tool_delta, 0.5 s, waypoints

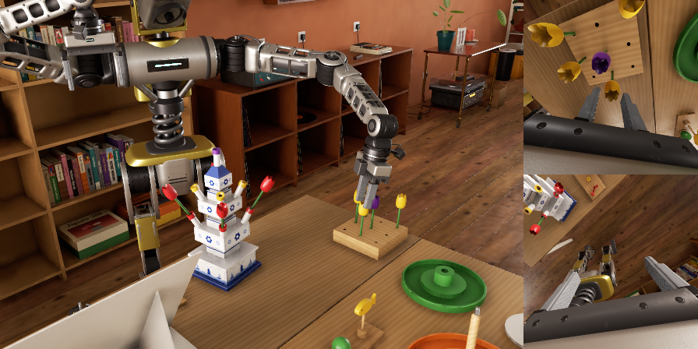R -420 269 1215, 0 100 0, -94 0 -33, 110. L 256 600 1180, -18 98 -4, 25 1 -97, 36. Base. Camera 1505, -1 40 92, 100 3 0

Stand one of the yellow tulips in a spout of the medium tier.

R500500500 L505499536500499499500
